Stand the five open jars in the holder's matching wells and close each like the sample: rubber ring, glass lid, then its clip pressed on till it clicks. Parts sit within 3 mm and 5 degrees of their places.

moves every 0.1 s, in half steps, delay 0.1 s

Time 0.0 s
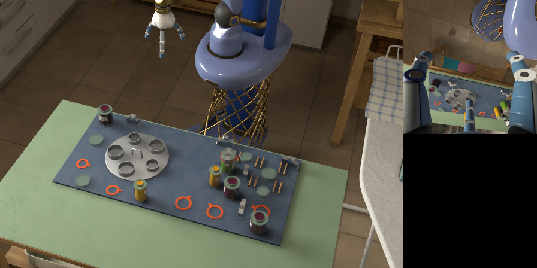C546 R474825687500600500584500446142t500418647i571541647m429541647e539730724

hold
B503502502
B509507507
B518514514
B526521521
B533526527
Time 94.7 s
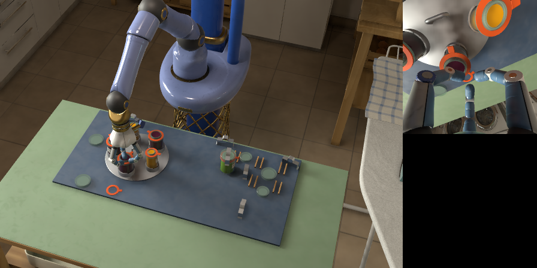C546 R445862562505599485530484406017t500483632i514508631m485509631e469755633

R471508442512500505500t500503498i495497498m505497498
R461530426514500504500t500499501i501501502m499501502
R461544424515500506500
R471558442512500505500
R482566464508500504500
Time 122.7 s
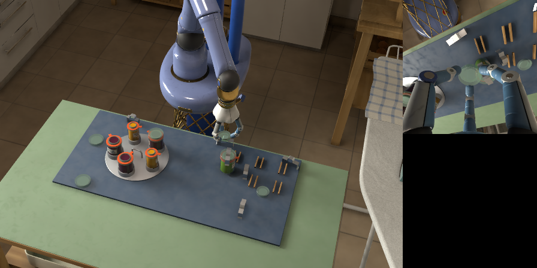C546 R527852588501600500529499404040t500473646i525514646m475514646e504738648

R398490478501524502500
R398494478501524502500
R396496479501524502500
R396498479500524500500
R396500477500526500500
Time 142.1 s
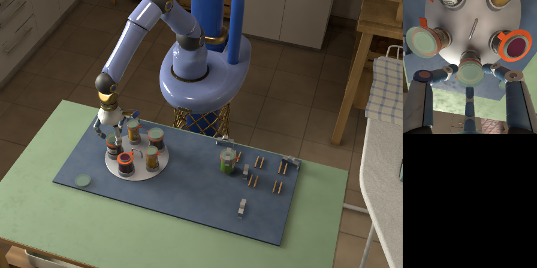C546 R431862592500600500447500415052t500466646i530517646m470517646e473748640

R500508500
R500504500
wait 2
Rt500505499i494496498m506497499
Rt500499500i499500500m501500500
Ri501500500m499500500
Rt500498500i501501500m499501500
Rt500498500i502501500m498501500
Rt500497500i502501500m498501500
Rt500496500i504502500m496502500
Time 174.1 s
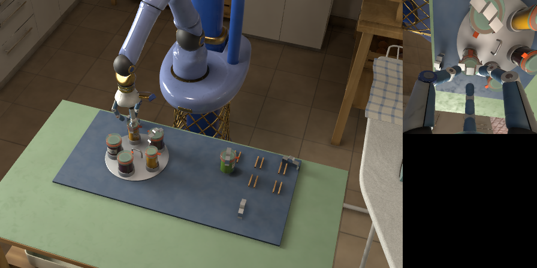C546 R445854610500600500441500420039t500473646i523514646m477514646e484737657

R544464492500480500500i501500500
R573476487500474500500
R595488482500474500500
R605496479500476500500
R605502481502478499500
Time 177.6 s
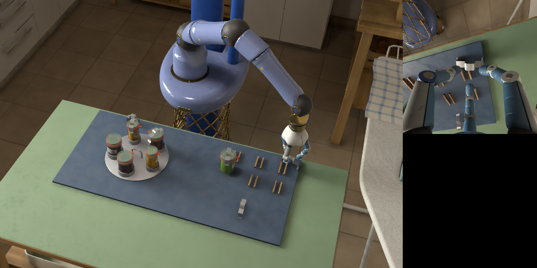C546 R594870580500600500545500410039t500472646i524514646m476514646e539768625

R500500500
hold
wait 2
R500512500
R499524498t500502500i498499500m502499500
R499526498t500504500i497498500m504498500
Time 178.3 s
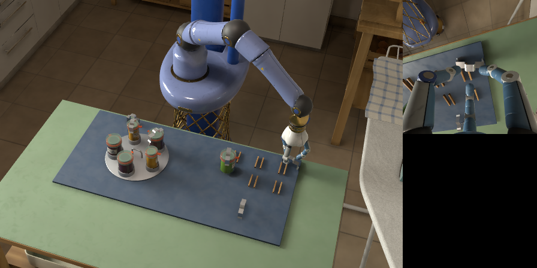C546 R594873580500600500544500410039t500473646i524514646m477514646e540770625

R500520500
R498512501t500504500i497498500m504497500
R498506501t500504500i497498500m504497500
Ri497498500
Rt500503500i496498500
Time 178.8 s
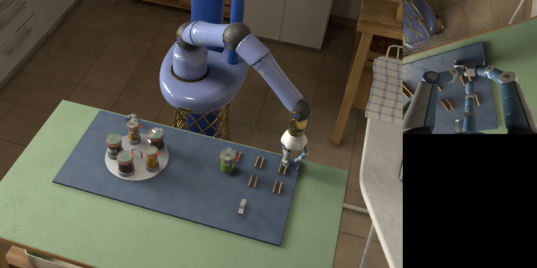C546 R594876580500600500544500410027t500479646i520512646m482510646e541771624

Rt500501500i498499499m502499499
Rt500503499i495497498m505497498
hold
Rt500504498i496496498m504498498
R500496500
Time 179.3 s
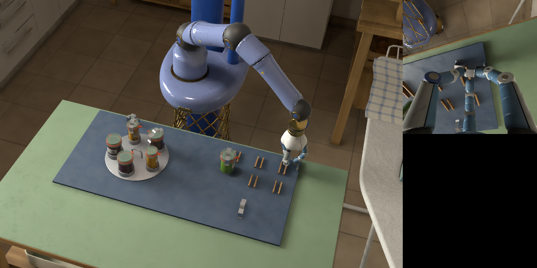C546 R594876580500600500544500410021t500480646i517511646m487507645e541771624

R500484500t500504499
R500468500
R494448500
R485430499
R463422497
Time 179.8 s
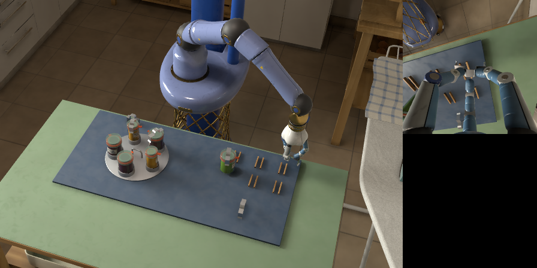C546 R593868580500600500544500410020t500481646i517511646m488507644e539768626

R442424496
R422436494
R409452492i498495498
R400466490
R398474491501502502500
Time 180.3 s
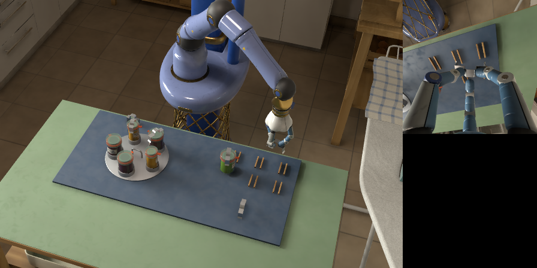C546 R572850578501600500544499410020t500481646i518511646m488507644e523752633

R396480492
R396484492
R396486490
R396488490
R396492492
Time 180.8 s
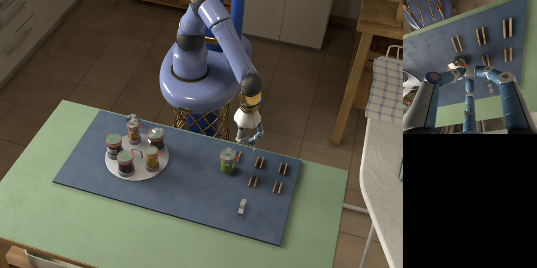C546 R547846576500600500544500410020t500481646i518511646m488507644e512745638

R396494492500502500500
R396494490
R394494490501502502500
R394496492
R396498492
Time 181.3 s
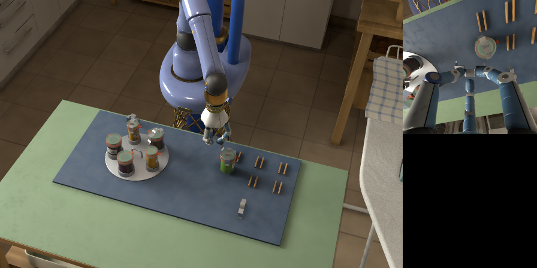C546 R516845574500600500543500409020t500481646i518511646m488507644e499741643

R396498490
R394498490
R394500492500502500500
R396500492
R396502490
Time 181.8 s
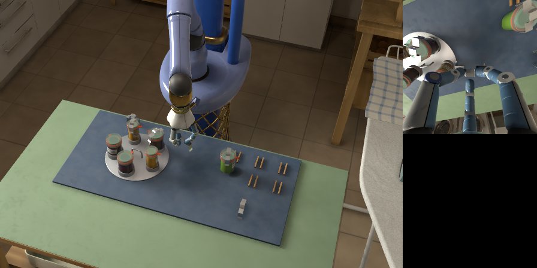C546 R491844573501600500542500409020t500481646i518511646m488507644e491741643

R396504490
R396504492
R396504492501502502500
R396506492
R398512491
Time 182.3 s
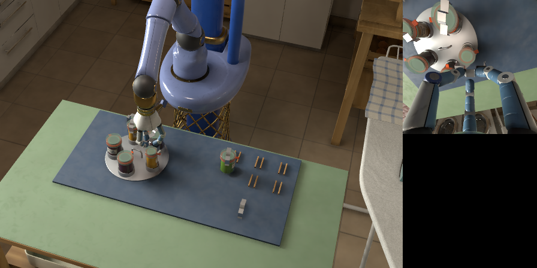C546 R463845571501600501541500409020t500481646i518511646m488507644e481745641

R407516492498502501500
R422518494
R450520495
R472522499
R489514499
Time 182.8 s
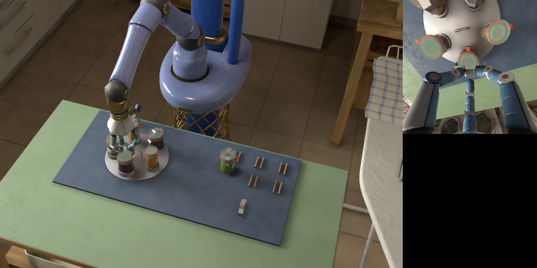C546 R443851569501600500540500409020t500481646i518511646m488507644e470752636

hold
hold
R500500500
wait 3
R497504499
R495512497
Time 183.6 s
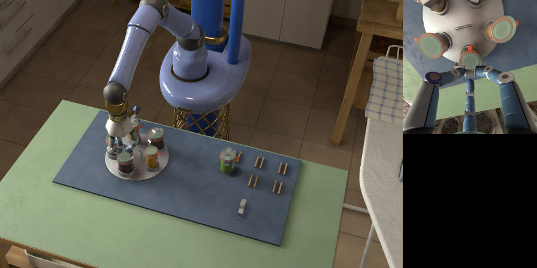C546 R442852569500600500540500409020t500481646i518511646m488507644e470753636

R496520499
R498524501
R500526500
R500526500
R500524500
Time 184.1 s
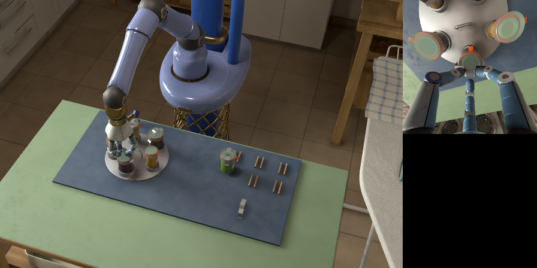C546 R442858569500600500540500409020t500481646i518511646m488507644e469755634

R500522500
R500520500
R500524500
R500524500i495496499
hold
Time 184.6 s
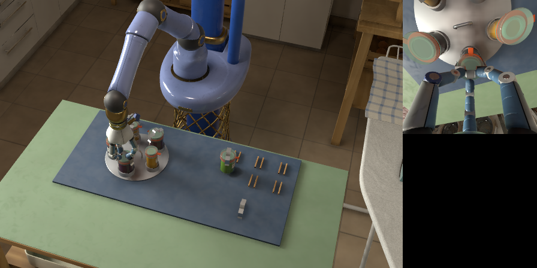C546 R442860569500600500540500408020t500482645i518512645m488507644e468756633

hold
R499512498
R499502498
R500494500
R500490500
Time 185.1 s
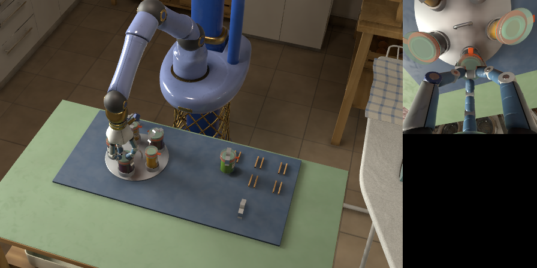C546 R442860569500600500540500409020t500481646i518512646m488507644e468756633

hold
hold
hold
hold
R498502501
R498504501i498497499m501499500
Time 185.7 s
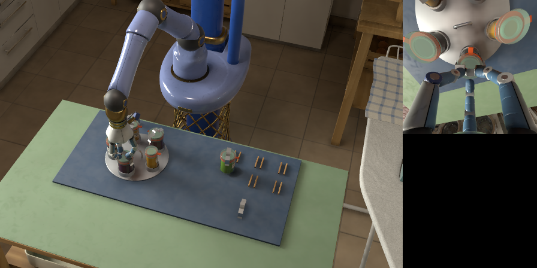C546 R442859569500600500540500409019t500481646i517511646m488507644e468755633

Rt500501500i499499500m501500500
Rt500499500i501500500m499500500
R500502500t500498500i501500500m498501500
Rt500497500i502501500m497502500
Rt500497500i502501500m497502500
Rt500494500i506502500m493504501
Rt500494500i506502500m492504502
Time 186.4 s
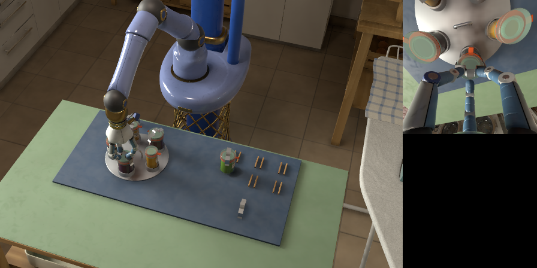C546 R442859569500600500540500409024t500479646i519513646m486508644e468755633

Rm492504502
Ri502500501m495503502
Rm497502501
Ri500499500
hold
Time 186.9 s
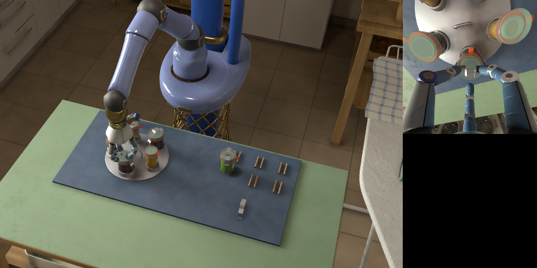C546 R442859569500600500540500409039t500473646i524514647m477513646e468755633

Rm499501500
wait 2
R500484500
R500470506
R500464532500496500500
R501466561500492500500
R501472586500490500500
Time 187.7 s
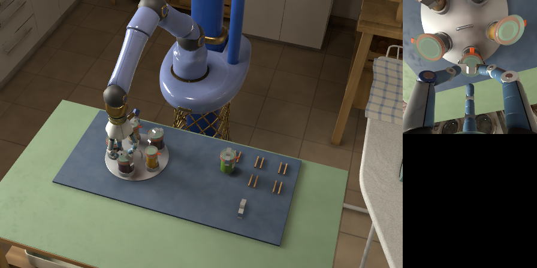C546 R442854573500600500542500409039t500473646i524514646m476514646e470749640

R501478601502490499500
R502484609502492499500
R502486611502492499500
R500490611502492499500
R500496609502492499500
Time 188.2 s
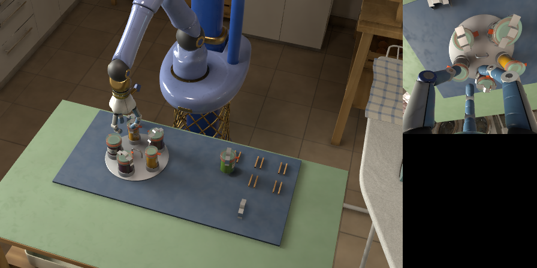C546 R443849601500600499549499413039t500473646i524514646m476514646e477737659

R500506609502490499500
R501518607502490499500
R500540597502492499500
R501560582502492499500
R501572554502494499500
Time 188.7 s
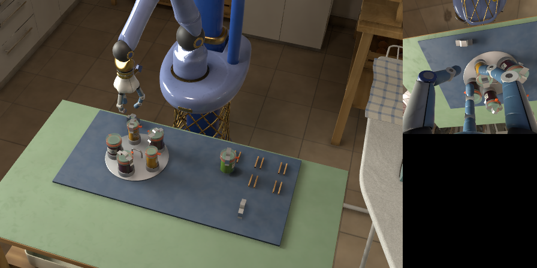C546 R443855628500600499556499417039t500473646i524514646m476514646e481734669

R499572530503496501500
R500558513
R501540504
R501520502
R500506500500498500500
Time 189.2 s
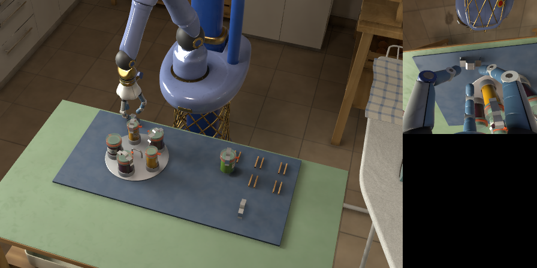C546 R443870634500600500558500419039t500473646i524514646m476514646e473738664

hold
R500500500500500500500
R500500500
hold
hold
R501512497
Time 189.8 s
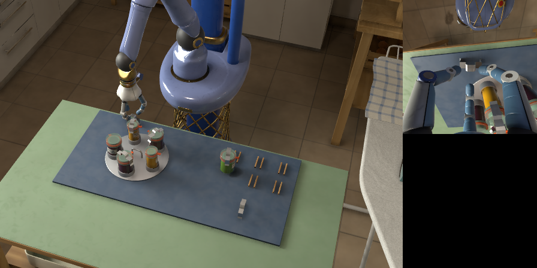C546 R443870634500600500559500419039t500473646i524514646m476514646e473738664

R500524494500502500500t500502500i498499500m502499500
R500526494t500504500i496498500m504498500
R499520498
R501512502t500504500i496498500m504498500
R501506502t500504500i496498500m504498500
